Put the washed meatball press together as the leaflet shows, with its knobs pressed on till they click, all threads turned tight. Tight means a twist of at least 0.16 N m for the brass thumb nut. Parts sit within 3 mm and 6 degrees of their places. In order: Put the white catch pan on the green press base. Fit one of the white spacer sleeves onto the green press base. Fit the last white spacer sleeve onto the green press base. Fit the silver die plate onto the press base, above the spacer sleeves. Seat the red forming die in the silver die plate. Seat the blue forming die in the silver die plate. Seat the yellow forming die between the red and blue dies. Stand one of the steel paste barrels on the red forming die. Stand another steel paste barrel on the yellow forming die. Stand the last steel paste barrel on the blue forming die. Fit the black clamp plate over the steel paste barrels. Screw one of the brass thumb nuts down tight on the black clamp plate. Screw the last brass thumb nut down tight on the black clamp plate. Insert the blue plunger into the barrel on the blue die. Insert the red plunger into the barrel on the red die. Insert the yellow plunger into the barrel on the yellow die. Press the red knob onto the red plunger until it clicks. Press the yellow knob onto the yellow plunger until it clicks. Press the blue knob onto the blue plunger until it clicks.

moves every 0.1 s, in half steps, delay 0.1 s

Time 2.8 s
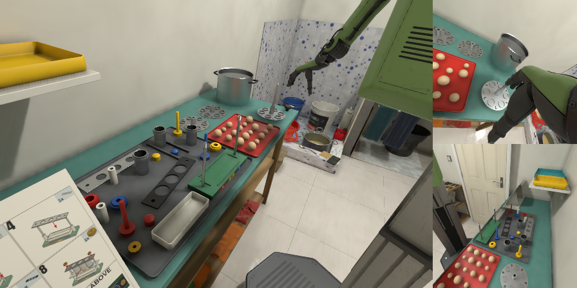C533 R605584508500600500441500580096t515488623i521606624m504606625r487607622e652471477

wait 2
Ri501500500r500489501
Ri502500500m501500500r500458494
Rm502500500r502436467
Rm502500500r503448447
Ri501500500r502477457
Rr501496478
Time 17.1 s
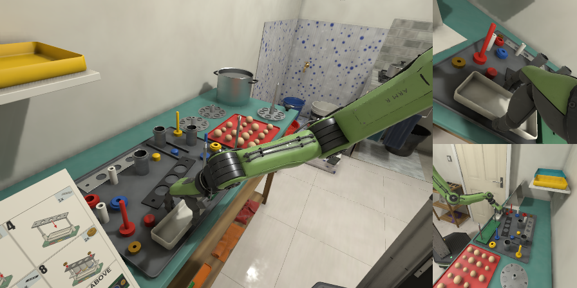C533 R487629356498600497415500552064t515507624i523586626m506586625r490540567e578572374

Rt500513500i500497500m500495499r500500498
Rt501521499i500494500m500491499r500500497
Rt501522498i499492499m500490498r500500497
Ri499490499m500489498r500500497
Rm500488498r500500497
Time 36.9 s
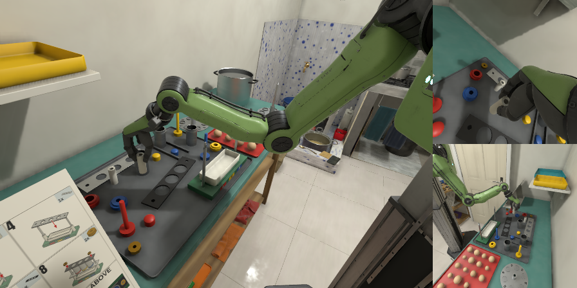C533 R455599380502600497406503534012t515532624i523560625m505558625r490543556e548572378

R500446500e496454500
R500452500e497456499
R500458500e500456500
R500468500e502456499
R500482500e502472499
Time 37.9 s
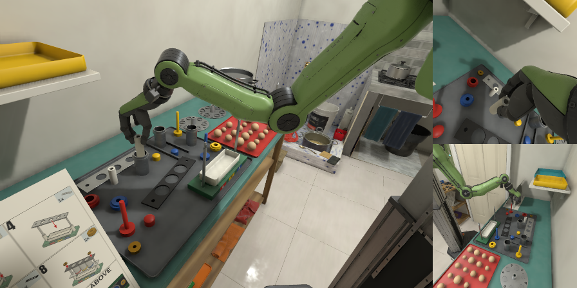C533 R455585380502600497406503534012t515532624i523560625m505558625r490543556e548557378

R508482502500502500500
R520466506500506500500
R547464515502510499500
R578476522502514499500
R598482523503516501500
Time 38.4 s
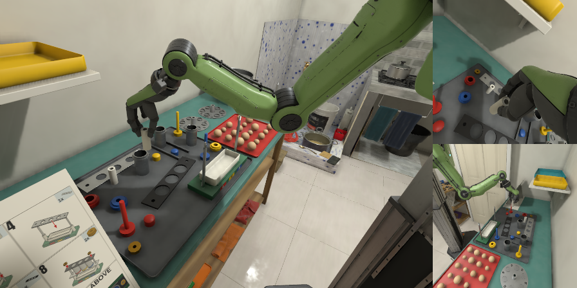C533 R462579382503600498408503539012t514532624i523560625m505558625r490543556e550558381

R604482519503516501500
R605480512503514501500
R599480506503512501500
R587480502503510501500
R574482501502508499500
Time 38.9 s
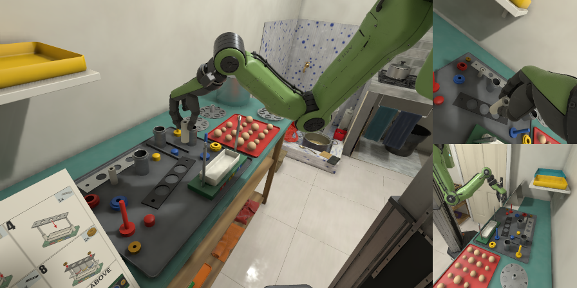C533 R488574386500600499413501550012t514532624i523560625m505558625r490543556e569562391

R560484497
R548488498502504499500
R529492498
hold
hold
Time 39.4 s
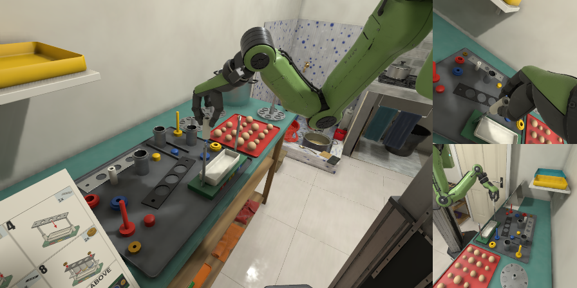C533 R500571386500600500415500553012t514532624i523560625m505558625r490543556e579562396

hold
R499502498500498500500
R499506498501496502500
R501510497501492502500
R501512497501492502500
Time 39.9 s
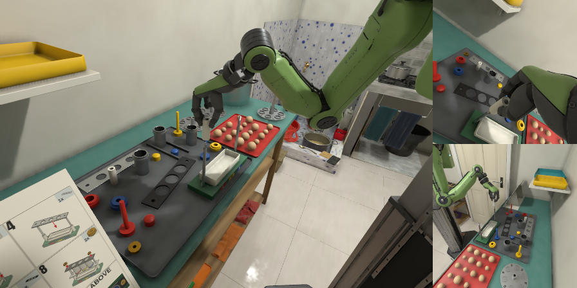C533 R500572385500600501414500552012t514532624i523560625m505558625r490543556e580562396

R499512498501494502500
R499512498501496502500
R499512498500496500500
R499512498500496500500
R499512498500496500500
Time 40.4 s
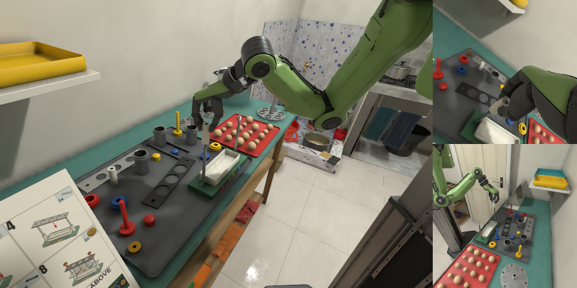C533 R500575385499600502412499547012t514532624i523560625m505558625r490543556e583562396

R502512499501496502500
R502510499
R500510500500498500500
R499512498500498500500
R500512500500498500500
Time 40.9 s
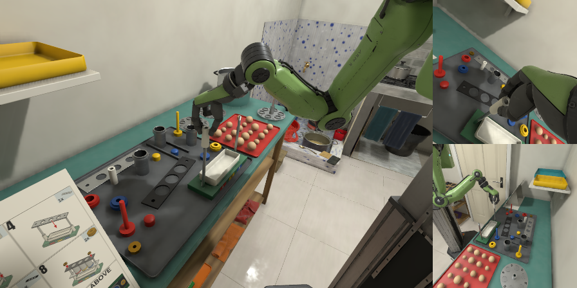C533 R500578385499600502411498545012t514532624i523560625m505558625r490543556e585562396

R500508500
hold
hold
hold
R500512500498502501500t502519493i499489496m501490495
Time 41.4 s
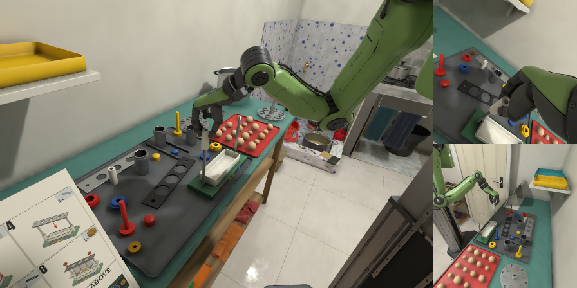C533 R500580385499600502410498544012t514532624i523560625m505558625r490543556e587562396

R500524500495504503500t501516495i499491497m501492496
R503528501492510505500t501514496i499492498m501493497
R501528502488514507500t501513496m500493497
R501528502486514509500t501512497i498493498
R500528500486514509500t501512497m499494497
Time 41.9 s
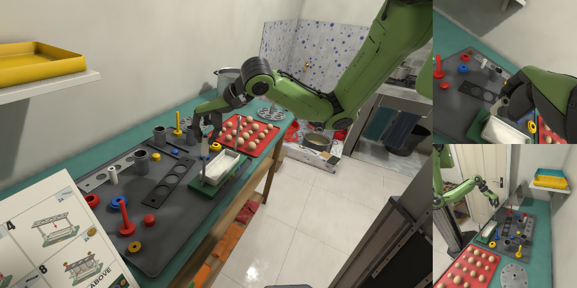C533 R500586385495600495414498551013t514532624i524560626m507559625r490543556e590562396

R503530501486514509500t501511497i498494498
R503532501486512509500t502510497i499495498m500495498
R503534501485512510500t502509497
R501532502486510511500t502507498i499496498m500496498
R503534501486510511500t502508498i499495498m500495498
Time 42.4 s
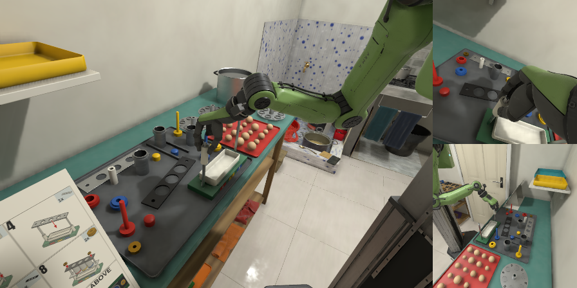C533 R500594385486598484421498561014t514531624i524560625m506560625r490543556e597561398

R502536499484508512500t502507499i499496499
R503542501484506512500r500500501
R503546501486504511500t502508498i499495498
R500552500491500508500t502509498i499494498m500494498
R499558498497496502500t502510497i499493498
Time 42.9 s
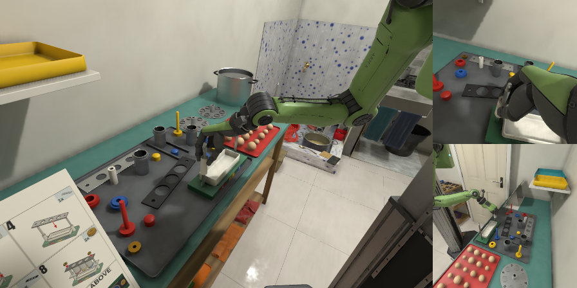C533 R500604386475593473424498565015t514531624i524561625m506560625r490543556e604560399

R498556497500494500500r500500499
R498550497500494500500t503510497
R499540498
R499528498
hold
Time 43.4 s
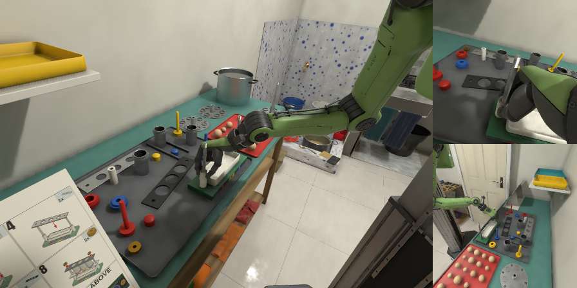C533 R500617386475593472422498562014t514531624i524560626m506560625r490543556e605561395

R500504496
hold
hold
R499500498
Rt504510498
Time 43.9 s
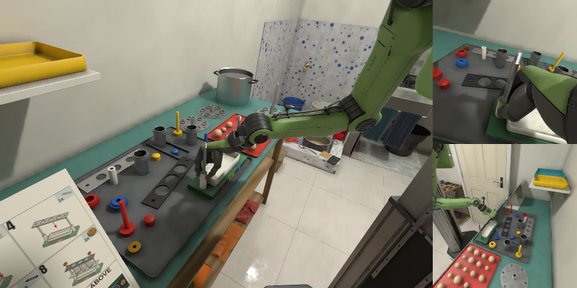C533 R500618386475593472422498562014t514531624i524560626m506560625r490543556e604562394

hold
hold
R500500500
hold
hold
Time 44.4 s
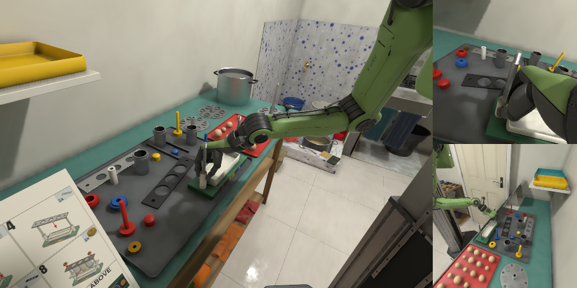C533 R500618386475593472422498562014t515530625i524560626m506559625r490543556e604562394

hold
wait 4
Rt502509498i499495499m500496499
Rt501503499i499498499m500498499
Rt500499500i500501500m500501500
Rt500498500i500502500m500502500
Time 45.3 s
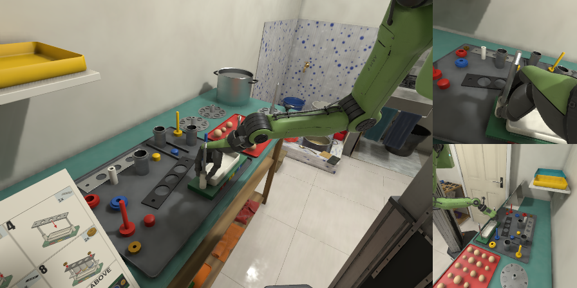C533 R500617386475593472422498562015t516530625i524561626m506559625r490543556e604562394

Rt500497500i500503500m500504500
R500500500t500496500i500504500m500505500
Rt500490500i500511500m500512500r500498504
Rt500493500r500497506
Rr500498508
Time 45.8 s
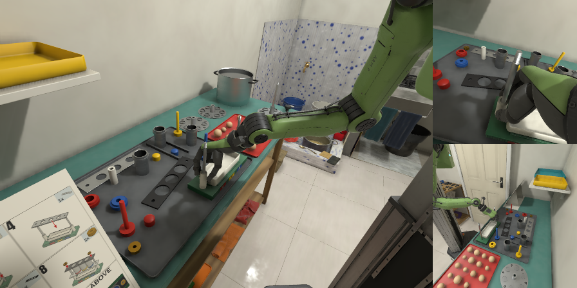C533 R500617386475593472422498562032t515522625i524569626m506568625r490542558e604562394

hold
Rr500500504
hold
Rr500500502
hold
R500498500
R501486497
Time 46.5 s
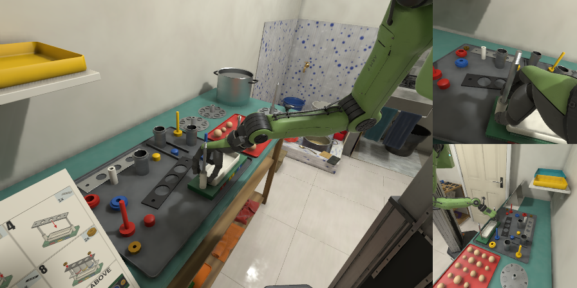C533 R500618386475593472422498562039t515520625i524574626m506573625r490540566e604562394

R500470496500502500500
R500448496500504500500
R499432498500506500500
R500418500500510500500
R499408498500512500500
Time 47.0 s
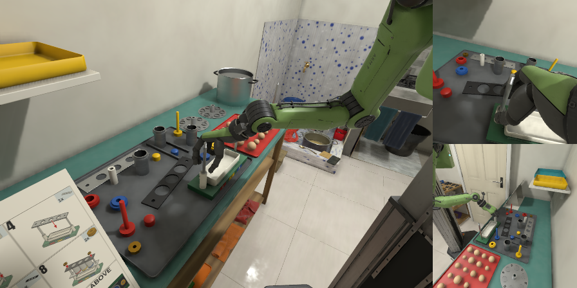C533 R500606386474593473424498565039t515520625i524574626m506573625r490540566e605560397

R499404498500514500500
R501408497500514500500
R502422499500514500500
R502432499500512500500
R502444499500510500500
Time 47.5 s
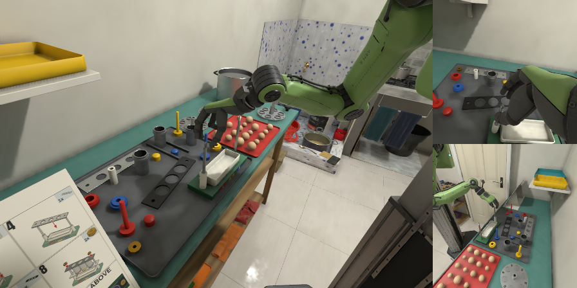C533 R500583386471593476433498574039t515520625i524574626m506573625r490540566e600558404

R501456497500508500500
R499474498500506500500
hold
R500498500
hold
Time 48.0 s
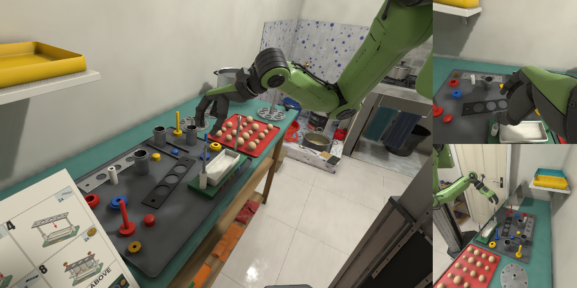C533 R500575385470593477437498577039t515520625i524574626m506573625r490540566e595558404

hold
B509500494
B524500485
B539499475
R488506501 B544499473
B540499476
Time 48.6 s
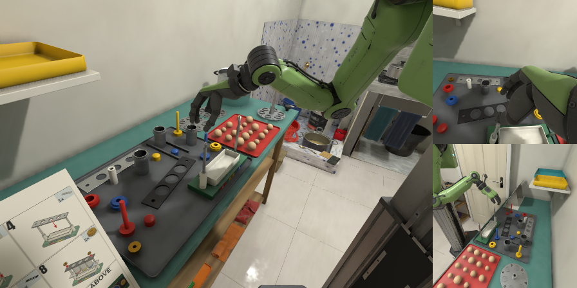C533 R492575392468593479442498581039t515520625i524574626m506573625r490540566e588558405

B527500485
hold
hold
hold
hold
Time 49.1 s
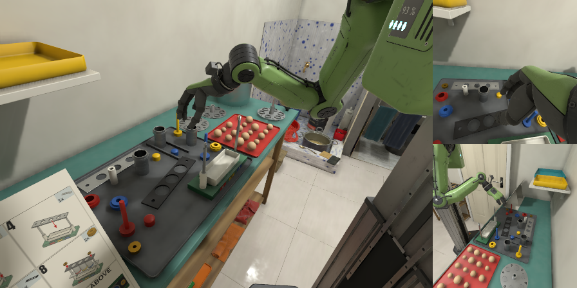C533 R487575394468593480444498583039t515520625i524574626m506573625r490540566e583558405

R493502500
hold
hold
hold
hold
